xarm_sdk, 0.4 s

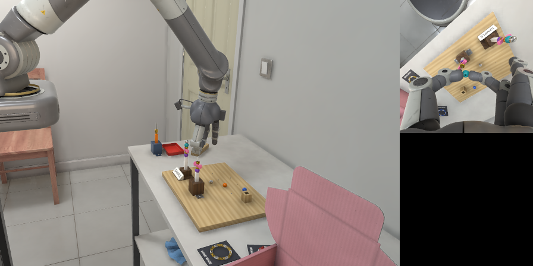R 581 -119 179, -6 8 -99, 65 76 2, 9, tips 0 -19 158, 30 100 174, 0 14 160, -30 100 174. Base. Camera 148 -997 602, 41 84 -35, 90 -42 5
arm.set_servo_cartesian([581.0, -118.8, 179.1, 178.8, -5.8, 139.3])
arm.set_gripper_position(52)
arm.move_thumb(0.0, -18.5, 157.8)
arm.move_index(30.3, 100.4, 174.0)
arm.move_middle(0.0, 14.0, 159.6)
arm.move_ring(-30.3, 100.4, 174.0)
base.move(0.0, 0.0, 0.0)

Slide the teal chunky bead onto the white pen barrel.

arm.set_servo_cartesian([576.9, -126.4, 178.0, 179.3, -5.9, 138.8])
arm.set_gripper_position(0)
arm.move_thumb(0.0, -16.0, 155.8)
arm.move_index(30.3, 100.0, 174.2)
arm.move_middle(0.0, 9.7, 157.7)
arm.move_ring(-30.3, 100.0, 174.2)
base.move(-0.2, 0.0, 0.0)
